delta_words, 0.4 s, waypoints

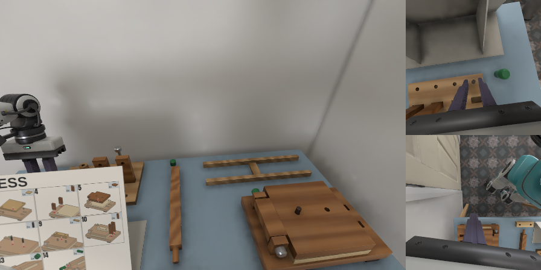R 354 200 17, 0 100 0, -100 0 5, 0. L -464 457 372, 3 96 -26, -99 0 -11, 30. Base. Camera 529, 0 56 83, 100 0 0

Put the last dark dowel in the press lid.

R right 0 L right 1 down 27 away 1 tipaway 1 B500500500
